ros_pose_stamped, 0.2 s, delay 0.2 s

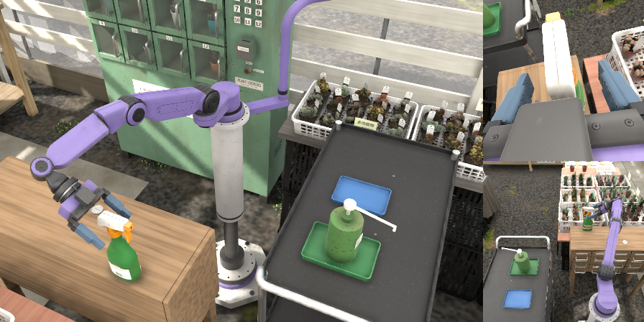R 491 -447 1094, 62 56 -55, 67 -74 0, 90. Camera 1276 -399 1965, -70 25 -67, 35 94 -1
pose: {position: {x: 0.4911, y: -0.4466, z: 1.0943}, orientation: {x: -0.820, y: -0.316, z: -0.445, w: 0.172}}
gripper: {position: 0.0902}

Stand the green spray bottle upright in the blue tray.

pose: {position: {x: 0.4969, y: -0.4418, z: 1.0902}, orientation: {x: -0.821, y: -0.316, z: -0.444, w: 0.172}}
gripper: {position: 0.0502}
